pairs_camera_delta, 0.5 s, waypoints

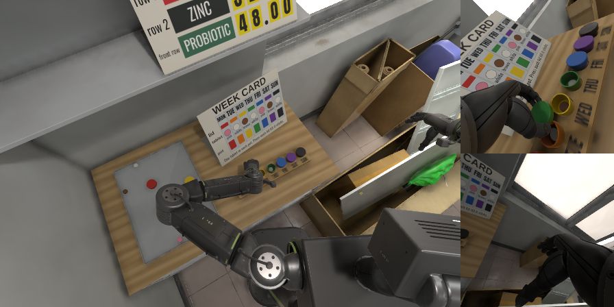R 594 -62 703, 3 39 92, -6 -92 39, 81, tips 13 -10 103, 18 89 104, 3 90 105, -11 90 102, -24 88 86. L 104 82 983, 2 39 92, -5 92 -39, 39, tips 13 -13 104, 20 -65 105, 6 -66 105, -8 -35 47, -18 -35 43. Base. Camera 1009, -3 -39 -92

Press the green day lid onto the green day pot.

R: position x=+0 y=+0 z=+0 rotation rx=+0.1 ry=+0.0 rz=+0.0 thumb thumb_x=+0 thumb_y=+0 thumb_z=+0 index index_x=+0 index_y=+0 index_z=+0 | L: position x=+86 y=-26 z=+8 rotation rx=+0.3 ry=+2.9 rz=+6.4 grip=-15 thumb thumb_x=+1 thumb_y=-16 thumb_z=-3 index index_x=-1 index_y=+7 index_z=-1 middle middle_x=+0 middle_y=+9 middle_z=-2 ring ring_x=+0 ring_y=+1 ring_z=+1 little little_x=+0 little_y=+0 little_z=+0 | base forward=+0 left=+0 turn_left=+0.0
